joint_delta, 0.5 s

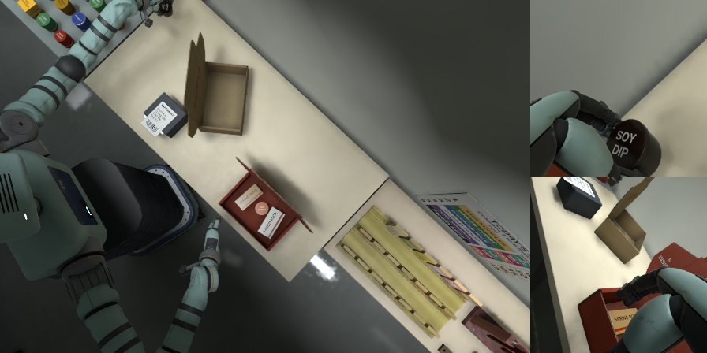R joints -25 103 14 129 117 -31 -20, 367 -305 927, 6 7 -100, 64 77 9, 76, tips 13 -5 104, 18 84 106, 4 84 106. L joints 41 42 8 63 47 -73 29, 636 513 860, 10 4 -99, -94 -32 -11, 41, tips 13 -8 104, 18 -64 105, 4 -61 105. Torso joints 228. Base. Camera 571 -308 2084, 4 7 -100, 85 -53 0

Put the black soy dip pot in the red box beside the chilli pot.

R501501499500501501499499t500500500i500500500m500500500 L354485526887657240637485t501488499i499506499m500504499 B500500500
